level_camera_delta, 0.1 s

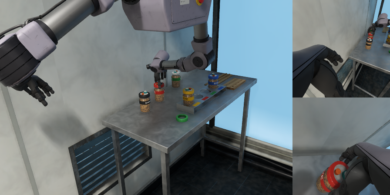R 40 571 1534, 0 100 -1, -9 1 100, 79, tips 15 0 124, 25 93 125, 5 94 125, -11 40 66, -27 38 60. L -408 364 912, 49 87 9, 16 2 -99, 87, tips 15 4 124, 25 -97 126, 5 -98 126, -15 -98 121, -38 -95 107. Base. Camera 687, -3 39 92, 100 7 0

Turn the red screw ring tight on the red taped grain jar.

R500499500500443501499t500501500i500500500m500500500r500500500l500500500 L500500500500500500501t500500500i500500500m500500500r500500500l500500500 B500500500
